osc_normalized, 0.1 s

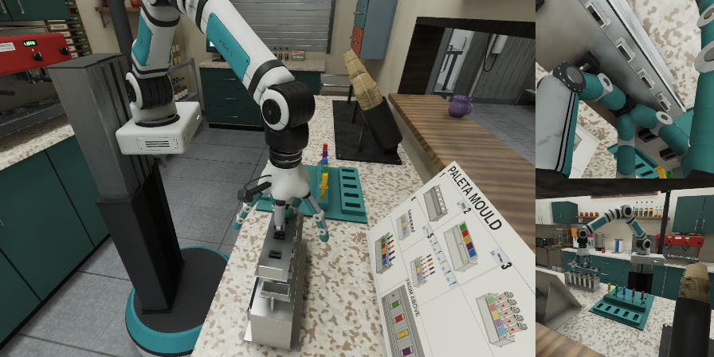R 452 -448 179, 0 1 -100, 23 97 1, 11, tips 0 -13 132, 94 -30 144, 6 12 133, -7 12 132, -89 -29 145. Base. Camera 403 -874 561, 3 84 -54, 100 -4 0

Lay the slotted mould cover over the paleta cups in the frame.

[0.001, -0.033, -0.028, 0.000, 0.000, 0.000, 1.00, 0.000, 0.000, 0.000, 0.000, 0.000, 0.000, 0.006, -0.007, 0.000, -0.007, -0.007, 0.000, 0.000, 0.000, 0.000, 0.000, 0.000, 0.000]
